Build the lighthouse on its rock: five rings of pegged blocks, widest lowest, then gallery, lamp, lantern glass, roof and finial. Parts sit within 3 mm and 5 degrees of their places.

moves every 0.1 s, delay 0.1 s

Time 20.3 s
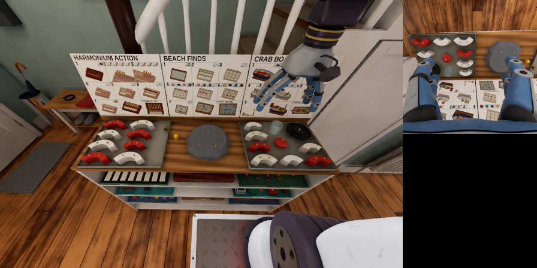C549 R560563331501600501400501501126t518426647i518574647m482574647r482426647e547469242

hold
B500505500
B500516500
B500532500
B500547500
B500557500
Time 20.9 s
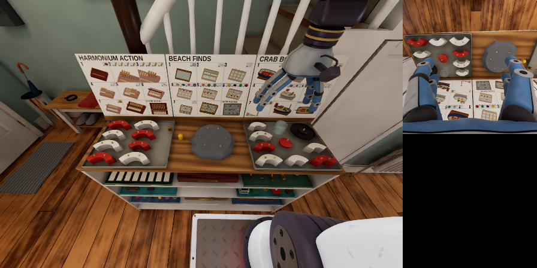C549 R560563331500600501400500501126t518426647i518574647m482574647r482426647e549469242

B500560500
B500557500
B500548500
B500535500
B500519500
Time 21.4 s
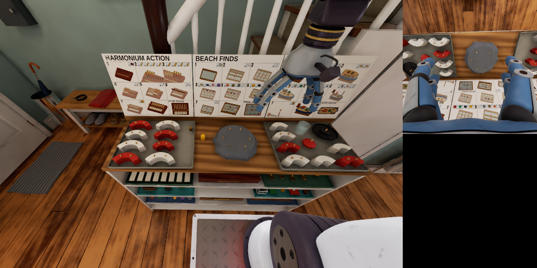C549 R560563331501600501400501501126t518426647i518574647m482574647r482426647e547469242

hold
hold
hold
hold
hold
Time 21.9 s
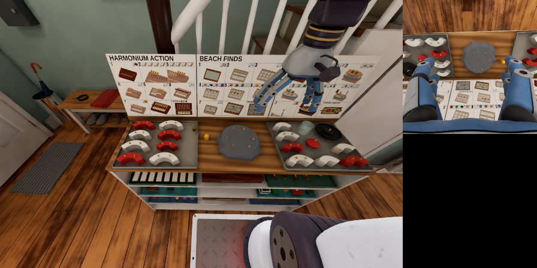C549 R560563331501600501400501501126t518426647i518574647m482574647r482426647e547469242

R493507501500498500500t500502500i500498500m500498500r500502500
R484515502500495500500t500505500i500495500m500495500r500505500
R469523504500489499500t500509500i500492500m500492500r500508500
R455526505500485499500t500510500i500490500m500490500r500510500
R443529507500481499500t500510500i500490500m500490500r500511500
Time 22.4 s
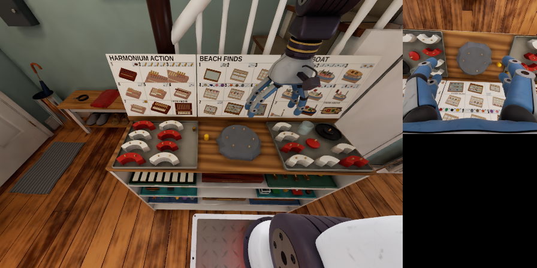C549 R551569332501600501400502491117t518433647i518567647m482567647r482433647e547469244

R437530507500479500500t500507500i500489500m500489500r500511500
R434530508500478500500t500506500i500489500m500489500r500511500
R434530508501478500500t500505500i500489500m500489500r500511500
R433530508501477500500t500506500i500489500m500489500r500511500
R433530508501477500500t500507500i500489500m500489500r500511500
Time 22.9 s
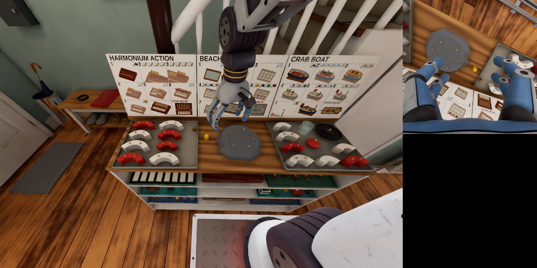C549 R515586336503600502413504452087t518446647i518549647m482549647r482452647e541470262

R433530508501478500500t500508500i500489500m500489500r500511500
R434530508501478500500t500508500i500489500m500489500r500511500
R433530508501477500500t500509500i500489500m500489500r500512500
R433530509501477501500t500509500i500488500m500488500r500512500
R433530509501478501500t500509500i500495500m500495500r500505500
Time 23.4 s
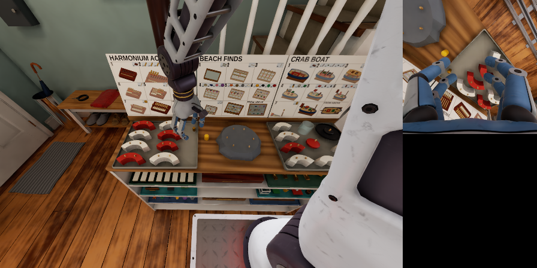C549 R485600340504600504435506424061t518457647i518534647m482534647r482466647e526476277

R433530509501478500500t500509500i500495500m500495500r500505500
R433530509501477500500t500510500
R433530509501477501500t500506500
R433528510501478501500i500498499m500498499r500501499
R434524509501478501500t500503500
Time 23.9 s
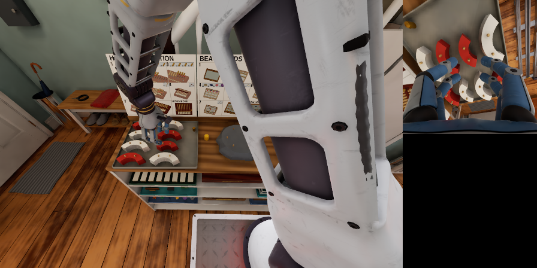C549 R447616344503600507473507404041t518470647i518528647m482528647r482473647e498492291

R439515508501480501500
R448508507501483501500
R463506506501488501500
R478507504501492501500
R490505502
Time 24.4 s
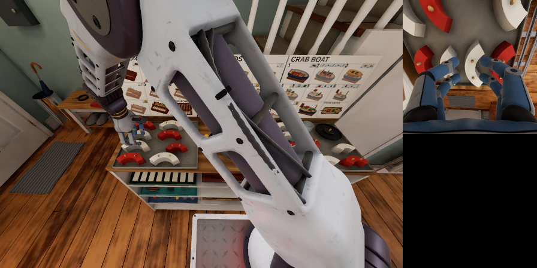C549 R424622347501600508499508400038t518473647i518527646m482527646r482473646e484504295

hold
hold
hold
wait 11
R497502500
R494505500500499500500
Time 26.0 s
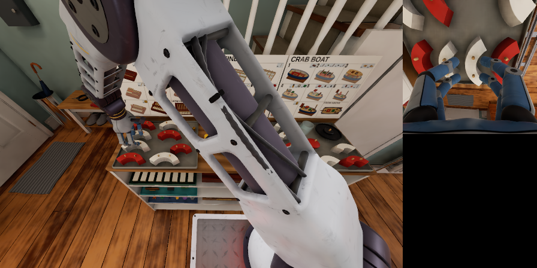C549 R423623347500600509500509400038t518473647i518527646m482527646r482473646e484505295

R493511500
R496515500
R498519500
R499518500t500503499i500499500m500499500r500501500
R500515500t500506499i500496500m500496500r500504500
